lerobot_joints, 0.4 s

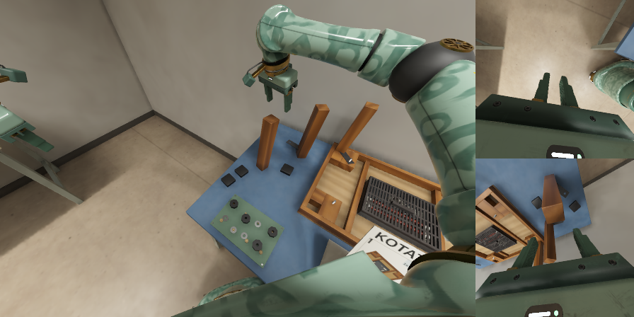R joints 107 36 -92 81 124 -127 -24, 587 -277 353, 12 -30 -95, 93 38 -1, 70. L joints 102 59 -81 91 120 -113 24, 556 383 358, 21 5 -98, -67 -72 -18, 21. Torso joints 308. Base. Head -15 50. Camera 153 -20 639, 62 -17 -77, -26 -97 0
{"right_j1.pos": 107.0, "right_j2.pos": 35.6, "right_j3.pos": -91.9, "right_j4.pos": 81.0, "right_j5.pos": 124.0, "right_j6.pos": -126.9, "right_j7.pos": -24.0, "right_grip.pos": 64, "left_j1.pos": 101.9, "left_j2.pos": 59.2, "left_j3.pos": -81.3, "left_j4.pos": 90.5, "left_j5.pos": 120.5, "left_j6.pos": -113.5, "left_j7.pos": 24.0, "left_grip.pos": 19, "t1.pos": 307.5, "forward.pos": 0.0, "left.pos": 0.0, "turn_left.pos": 0.0, "pan.pos": -15.1, "tilt.pos": 49.9}

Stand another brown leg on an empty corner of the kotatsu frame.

{"right_j1.pos": 104.5, "right_j2.pos": 33.3, "right_j3.pos": -92.9, "right_j4.pos": 82.5, "right_j5.pos": 122.5, "right_j6.pos": -123.9, "right_j7.pos": -19.8, "right_grip.pos": 64, "left_j1.pos": 101.9, "left_j2.pos": 59.3, "left_j3.pos": -81.2, "left_j4.pos": 90.6, "left_j5.pos": 120.5, "left_j6.pos": -113.4, "left_j7.pos": 23.9, "left_grip.pos": 19, "t1.pos": 307.5, "forward.pos": 0.1, "left.pos": 0.0, "turn_left.pos": 0.0, "pan.pos": -15.1, "tilt.pos": 49.9}
